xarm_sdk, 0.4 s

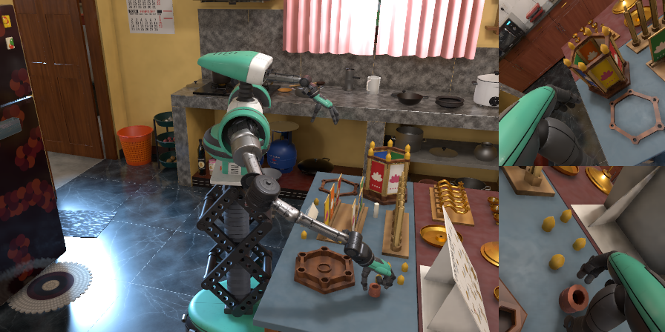R 488 -508 36, 0 1 -100, 97 26 0, 58, tips 15 10 124, 24 83 126, 6 83 125, -10 40 66, -22 39 59. L 389 396 332, -1 -1 -100, -97 26 0, 96, tips 15 12 123, 21 -106 124, 4 -106 125, -13 -107 122, -28 -104 102. Base. Camera 139 -1756 1031, -6 91 -40, 100 5 -2
right.set_servo_cartesian([488.1, -507.8, 35.9, -179.9, -0.3, 104.9])
right.set_gripper_position(511)
right.move_thumb(15.0, 10.4, 124.5)
right.move_index(23.8, 83.3, 125.6)
right.move_middle(6.0, 83.1, 125.4)
right.move_ring(-9.9, 39.9, 66.4)
right.move_little(-21.5, 39.0, 59.3)
left.set_servo_cartesian([388.9, 395.6, 332.0, 179.8, -0.4, -105.1])
left.set_gripper_position(850)
left.move_thumb(15.1, 12.0, 123.1)
left.move_index(21.1, -105.7, 124.2)
left.move_middle(4.0, -106.2, 125.3)
left.move_ring(-12.5, -106.9, 121.5)
left.move_little(-28.1, -104.4, 102.2)
base.move(0.0, 0.0, 0.0)

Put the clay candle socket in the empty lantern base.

right.set_servo_cartesian([488.4, -508.8, 24.6, -180.0, -0.2, 104.9])
right.move_thumb(15.1, 10.2, 124.5)
right.move_index(23.8, 83.6, 125.6)
right.move_middle(6.0, 83.3, 125.3)
right.move_ring(-10.4, 40.2, 65.9)
right.move_little(-21.4, 39.0, 59.2)
left.set_servo_cartesian([388.8, 395.8, 332.0, 179.8, -0.4, -105.1])
